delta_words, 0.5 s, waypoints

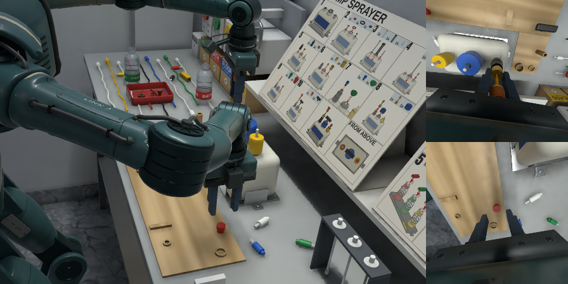R 66 621 795, 0 100 -1, 93 0 36, 40. L 92 489 1075, 0 100 1, -22 -1 98, 25. Base. Camera 689, 4 50 86, 100 -7 0

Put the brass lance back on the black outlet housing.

R down 1 L right 1 down 2 near 2 cw 63 close 10
